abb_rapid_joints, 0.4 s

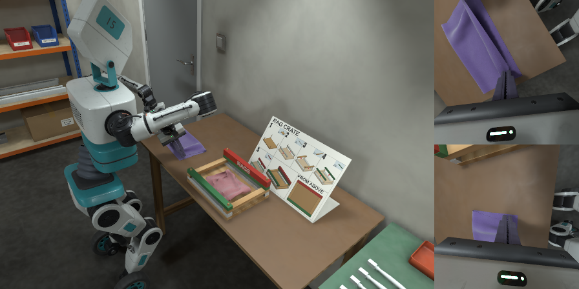R joints 109 22 -123 134 -114 72 38, 364 -107 26, 37 -7 -93, -91 17 -37, 2. L joints 70 54 -83 133 62 -75 -38, 385 133 28, 27 -22 -94, -84 42 -34, 2. Torso joints 304. Base. Camera -269 -1211 941, 51 66 -56, 81 -59 4
T_ROB_R: MoveAbsJ [109.0,21.6,-122.7,133.9,-114.3,72.0,37.5], vmax, fine, tool0;
T_ROB_R: g_MoveTo 1.9;
T_ROB_L: MoveAbsJ [70.4,54.2,-83.2,133.5,62.4,-75.3,-37.5], vmax, fine, tool0;
T_ROB_L: g_MoveTo 2.3;
Set_torso [304.2];
Set_base [0.0,0.0,0.0];

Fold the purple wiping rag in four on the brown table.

T_ROB_R: MoveAbsJ [108.7,21.6,-122.8,134.2,-114.7,72.1,37.9], vmax, fine, tool0;
T_ROB_R: g_MoveTo 19.9;
T_ROB_L: MoveAbsJ [70.1,54.4,-83.4,133.9,61.6,-75.2,-37.8], vmax, fine, tool0;
T_ROB_L: g_MoveTo 20.3;
Set_base [0.1,-0.1,0.0];
